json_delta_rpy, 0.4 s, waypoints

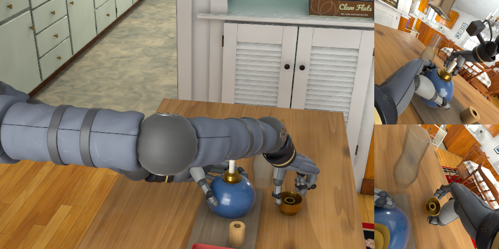R 665 -426 49, 0 0 -100, 100 -6 0, 58, tips 15 10 125, 24 84 126, 7 83 126, -10 40 66, -21 39 59. L 567 -330 59, 23 -91 -34, -97 -20 -13, 96, tips 16 16 122, 22 -95 126, 5 -102 125, -12 -100 121, -27 -92 108. Base. Camera -109 -1003 719, 56 69 -46, 77 -63 0

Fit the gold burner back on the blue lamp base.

{"right": {"position": {"x": 1.0, "y": -0.4, "z": -18.8}, "rotation": {"roll": 0.0, "pitch": -0.1, "yaw": 0.0}, "grip": 0.36, "thumb": {"thumb_x": 1.0, "thumb_y": 21.0, "thumb_z": -2.9}, "index": {"index_x": -0.9, "index_y": -12.4, "index_z": -1.9}, "middle": {"middle_x": -1.0, "middle_y": -12.9, "middle_z": -2.8}, "ring": {"ring_x": 0.0, "ring_y": 0.0, "ring_z": -2.0}, "little": {"little_x": 0.0, "little_y": 1.0, "little_z": -2.0}}, "left": {"position": {"x": 0.6, "y": 0.2, "z": -1.5}, "rotation": {"roll": 0.0, "pitch": -0.1, "yaw": 0.1}, "grip": 0.88, "thumb": {"thumb_x": -2.7, "thumb_y": -36.0, "thumb_z": 6.0}, "index": {"index_x": -2.3, "index_y": 25.5, "index_z": -0.3}, "middle": {"middle_x": 1.1, "middle_y": 14.9, "middle_z": 0.0}, "ring": {"ring_x": 0.2, "ring_y": 6.9, "ring_z": 1.0}, "little": {"little_x": 1.8, "little_y": 1.9, "little_z": 0.7}}, "base": {"forward": 0.2, "left": 0.0, "turn_left": 0.0}}
